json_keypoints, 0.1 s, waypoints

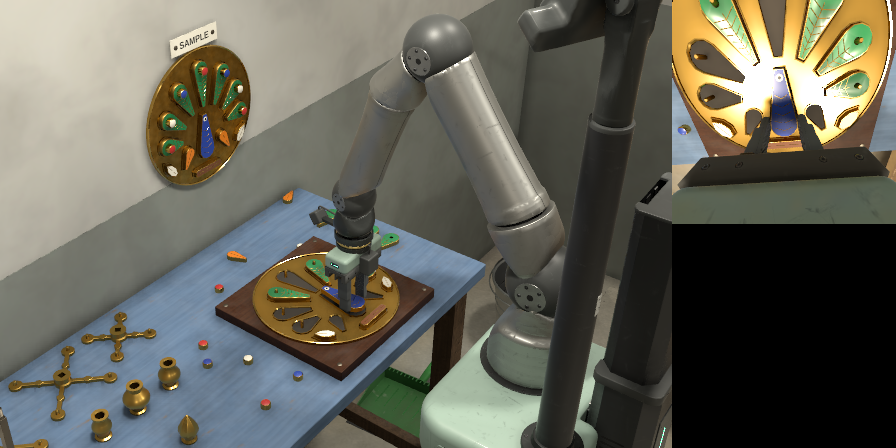R 411 -24 52, 0 0 -100, -1 -100 0, 38. Camera -382 1093 1124, 50 -67 -55, -80 -60 0
{"arm": {"points": [411.3, -24.3, 171.8, 411.2, 4.6, 51.8, 410.7, -53.3, 51.8]}}

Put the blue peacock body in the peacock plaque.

{"arm": {"points": [411.4, -24.3, 168.8, 411.2, -14.3, 48.8, 411.0, -34.3, 48.8]}}
